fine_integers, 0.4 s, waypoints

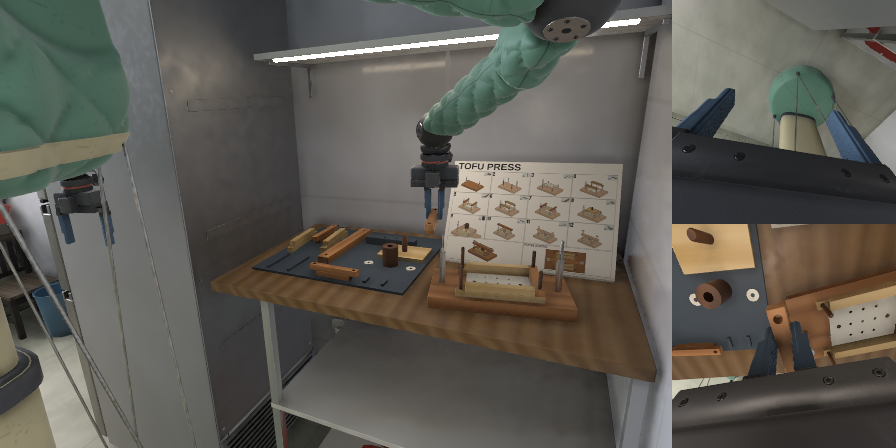R 631 -583 973, 1 0 -100, -8 -100 0, 17. L 366 228 965, 0 0 -100, 0 -100 0, 110. Base. Camera -425 -631 1265, 92 27 -28, 26 -96 -5
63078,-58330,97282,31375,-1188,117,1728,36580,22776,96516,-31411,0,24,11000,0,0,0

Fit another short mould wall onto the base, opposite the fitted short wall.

58255,-64668,98607,31435,-776,52,26,36601,22810,96505,-31415,0,26,11000,2,0,2
